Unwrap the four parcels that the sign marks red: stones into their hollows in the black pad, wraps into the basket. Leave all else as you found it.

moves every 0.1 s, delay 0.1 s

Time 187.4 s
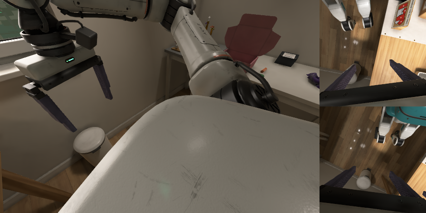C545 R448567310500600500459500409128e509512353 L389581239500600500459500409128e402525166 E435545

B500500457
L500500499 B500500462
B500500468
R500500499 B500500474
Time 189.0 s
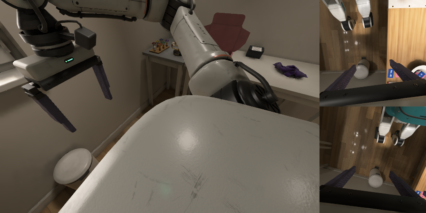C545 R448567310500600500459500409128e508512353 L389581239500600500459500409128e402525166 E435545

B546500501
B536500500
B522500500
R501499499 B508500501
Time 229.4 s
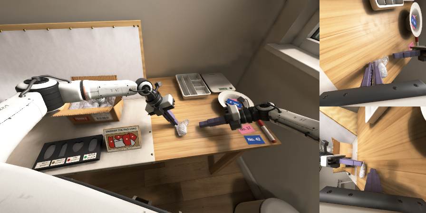C548 R548630334417555510554584494008e611558261 L519631337555583492583445489004e416558311 E515548

R482489502499500495500
R482490502499501495500
R482495502499501495500
R482499503500500497500
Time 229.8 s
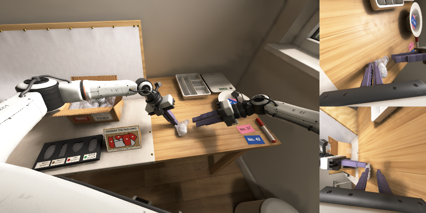C548 R541625335422562510561579492030e612551263 L519631337555583492583445489004e416558311 E515548

R484505502
R487508502
R489509501
R491507501500500500470
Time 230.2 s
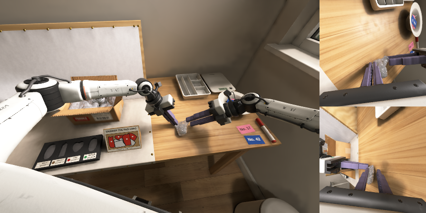C548 R534627335424564510563577492030e609551265 L519631337555583492583445490004e416558311 E515548

R495504501
hold
hold
R500501500
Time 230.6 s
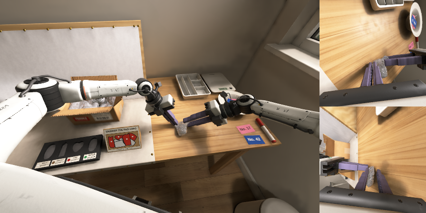C548 R531629336424564510563577492024e607552267 L519631337555583492583445489004e416558311 E515548

hold
R500500500
hold
hold
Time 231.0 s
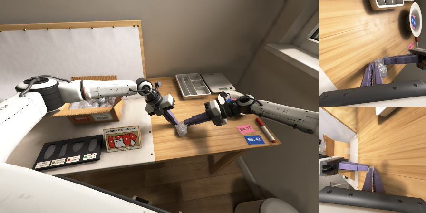C548 R531629336424564510563577492005e607552267 L519631337555583492583444490004e416558311 E515548

R501501500
hold
hold
hold
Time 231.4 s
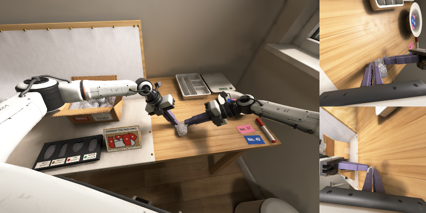C548 R531629336424564510563577492005e607552266 L519631337555583492582444490004e416558311 E515548

R505502500 L498502500
R509503499 L496502501
R512503498 L495502501
R515503499 L493503501
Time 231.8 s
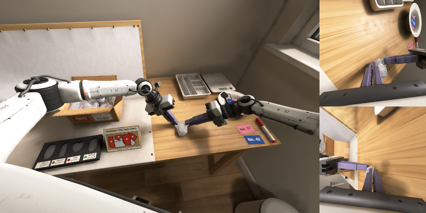C548 R532629335423563509563577492005e608553266 L519631337556583492582444490004e415558311 E515548

R518503499 L491504501
R520503499500501498500 L489504501
R523503500 L487504501
R524504501 L485505502
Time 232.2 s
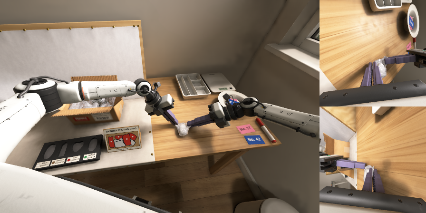C548 R535630334422562508562578492005e609554264 L520630337558581493581442490005e414559311 E515548

R523503502 L484506503
hold
hold
R515502502 L488505502
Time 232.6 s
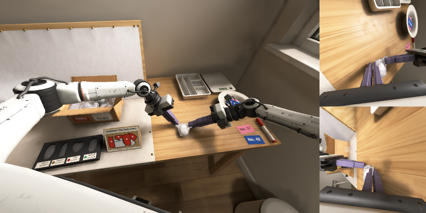C548 R536631333421561508561579493005e609555264 L520630337559581493580441490005e414559310 E515548

R509501503 L493505502
R504500502 L497505501
R500500502 L500504500500501504512
R500500501 L500503500
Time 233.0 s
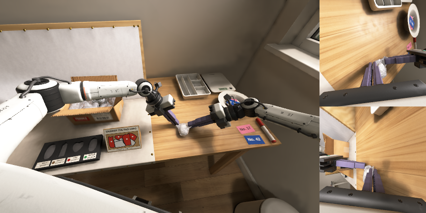C548 R535631334423563509562578492005e609554264 L520631337557582492581443490004e416559311 E515548

hold
hold
hold
hold
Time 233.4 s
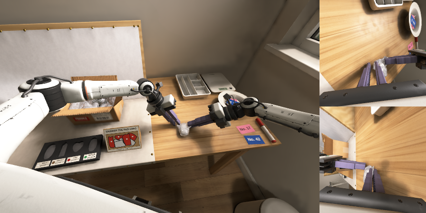C548 R535631334424564510563577492005e609553264 L521631337555583492582444489016e417559312 E515548

L499501500500500501504
L494494501
L490487501500500501520
L498485496501500502500
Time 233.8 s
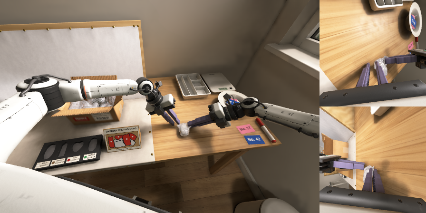C548 R535631334424564510563577492005e609553264 L519630337554584492583445490031e416558311 E515548

L509490489501500503500
L516496486501500504500
L516499487501499504500
L510500492
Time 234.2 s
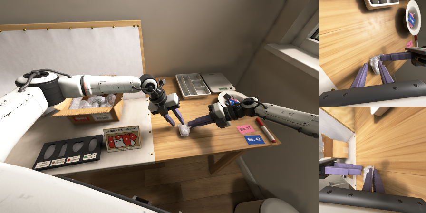C548 R535631334424564510564577492005e609553264 L523626333550586494585449489040e418555313 E515548

L503500497500500501500
L500500500
R500500500
L500500500500500501500
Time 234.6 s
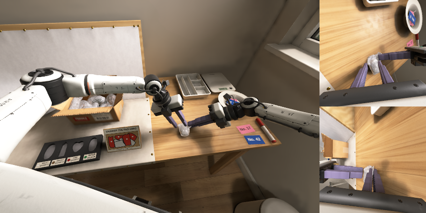C548 R535631334424564510564577492005e609553264 L524626331549587494586451489040e421554314 E515548

L501502501501500505500
L501504503501500510500
L503508502501500508500
L504512500
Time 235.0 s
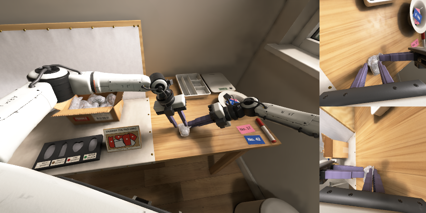C548 R535631334424564510564577492005e609553264 L525627332541591495590459489040e425552315 E515548

L502514499
L499514500500500500490
R500500500 L495514500500500501490
R501500501 L491513500500500502490
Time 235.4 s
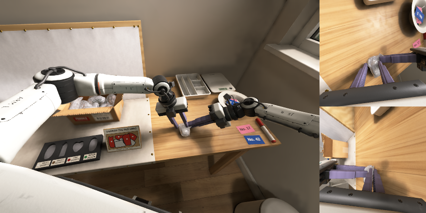C548 R535631334424564510564577492005e609553265 L526630333542591495590458489040e428554316 E515548

L487514500500500503490
R502501501 L487514500500500504490
R503501500 L486514500500500504490
L486516500500500505490
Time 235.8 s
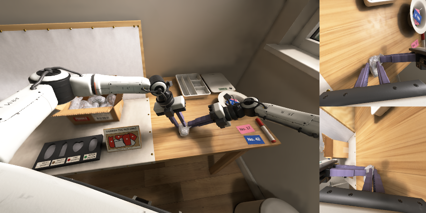C548 R535630334424564510563577492005e609553265 L525629333544590496589456489026e425554315 E515548

L490515499500501505490
L493513498500501505490
L494513498499500505490
L493513498499500505491
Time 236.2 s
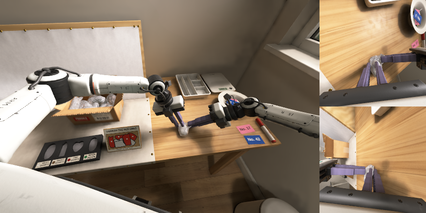C548 R535630334423563510563577492005e610554265 L524629333544590496589456489018e424554315 E515548

L493514498500501505491
L494515498500501504495
L493514498500500504495
hold
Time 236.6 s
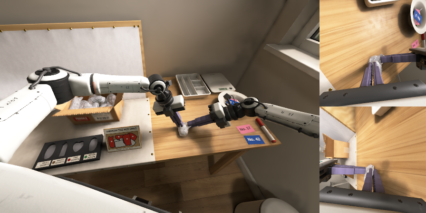C548 R535630334423563510563577492005e610554265 L524628333544590495589456489005e425554315 E515548

hold
R505504501 L494509499500501504508
R504504501 L494503499500501504535
L498495500500500501500
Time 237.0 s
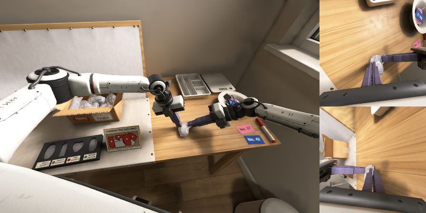C548 R535631334423564510563577492005e610553264 L523629333542591495590458489001e424553315 E515548

L500491500499500497500
L501493500499500492500
L499498501499500489500
L499500501499500489500
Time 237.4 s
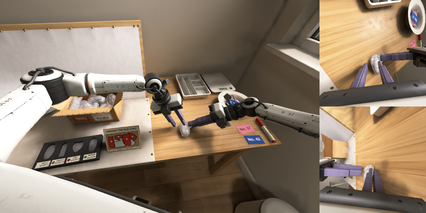C548 R536631334424564510564577492005e610553264 L523626333548587494587451489039e421553314 E515548

L499501500499500490500
L500500500499500494500
hold
hold
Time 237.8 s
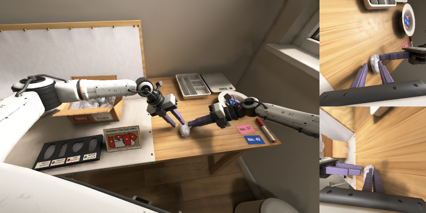C548 R536631334424564510564577492005e610553264 L523626333558581493580441490039e414558311 E515548

L500501500
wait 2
L505505499500500503500
L510509498501500505500
L510510499501500504500
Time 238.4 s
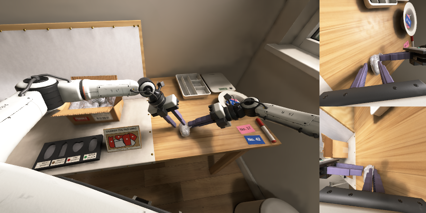C548 R536631334424564510564577492005e610553264 L524628333556583493582444490039e416558311 E515548

L507510499e511500503
L503507499
hold
L500505499500500501460
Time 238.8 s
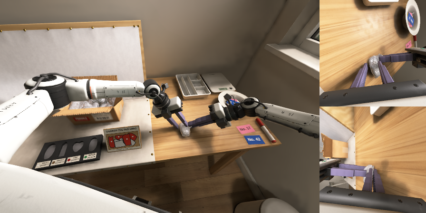C548 R536631334424564510564577492005e610553264 L527630333554584494583445490040e421557313 E515548

hold
hold
hold
hold
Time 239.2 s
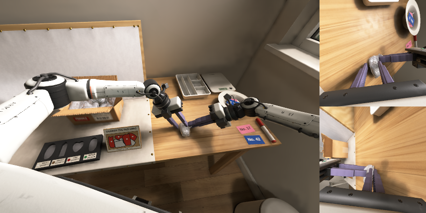C548 R536631334424564510564577492005e610553264 L527629333554584494583445490032e421557313 E515548

hold
hold
hold
L499509498
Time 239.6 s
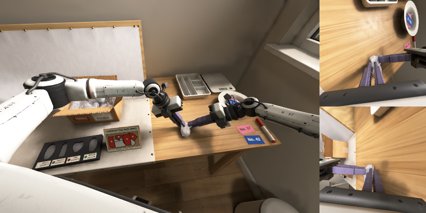C548 R536631334424564510564577492005e610553264 L527629333555583494583445490009e421557313 E515548

L498509498
hold
L497510498
L496510499
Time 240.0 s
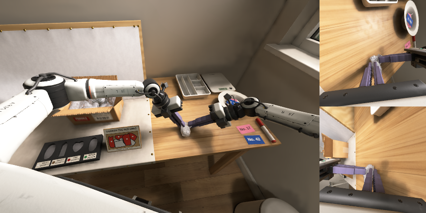C548 R536631334424564510564577492005e610553264 L527629333555583494583445490008e420557313 E515548

hold
L496511499
hold
hold
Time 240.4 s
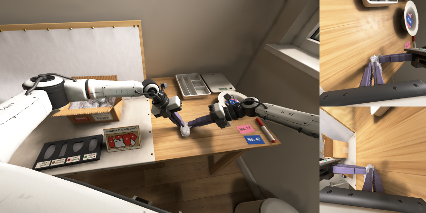C548 R536631334424564510563577492005e610553264 L526629333555583494582444490008e420558313 E515548

L497510498
hold
hold
R505502500 L493510499
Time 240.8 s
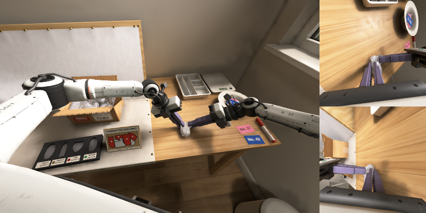C548 R536631334424564510563577492005e610553264 L526629333555583494582444490008e420558313 E515548

R509502499 L489510499
R512502500 L487508500
R515503500 L484507501
R518503501 L482507502
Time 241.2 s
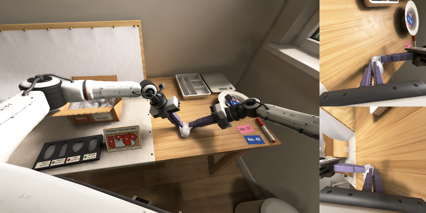C548 R537631333423563509562578492005e610554264 L524630333556583494582444489007e418558312 E515548

R520503502e504494498 L480506502
R520503502 L481506503
R520503503 L483506503500500505500
hold
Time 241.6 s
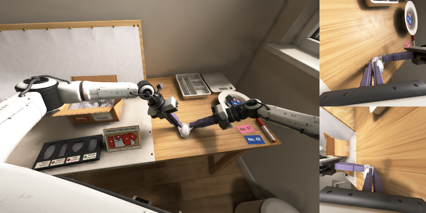C548 R537631332421561508561579493005e610554263 L523629332558582493581442489007e416558311 E515548

hold
R515502504 L487506503
R510502505 L491505503500499506511
R506501505 L494504502
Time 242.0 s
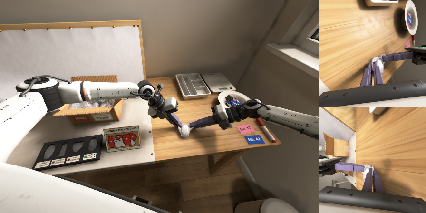C548 R537631332422562508561579493005e610554263 L523630333557582493581443489007e416558311 E515548

R504501504 L497504501
R504501504
R502500503 L498502499500500502506
R502500502 L495498500
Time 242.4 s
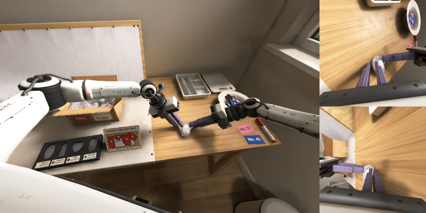C548 R537631333423564509563577492005e610553264 L523630333554584494583445490025e418558312 E515548

L493492499500501501515
L494491495
L498491490
L502494488
